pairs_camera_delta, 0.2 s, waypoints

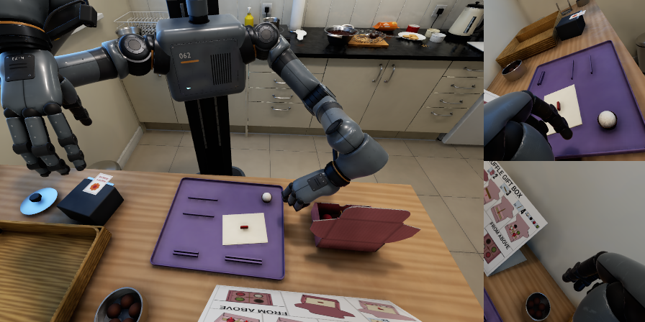R -277 -36 370, 1 69 73, 27 70 -66, 96, tips 17 -13 122, 29 106 123, 6 107 125, -18 107 121. L 159 109 629, -3 56 83, 95 -24 21, 26, tips 16 -17 123, 26 -75 125, 6 -44 75, -13 -40 67. Camera 1481, -1 -69 -73

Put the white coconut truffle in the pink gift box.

R: position x=+0 y=+0 z=+0 | L: position x=-49 y=-1 z=+14 rotation rx=+0.3 ry=+5.8 rz=+7.0 grip=+5 thumb thumb_x=+0 thumb_y=+2 thumb_z=+0 index index_x=+0 index_y=-2 index_z=-1 middle middle_x=+0 middle_y=+0 middle_z=+0 ring ring_x=+0 ring_y=+0 ring_z=+0
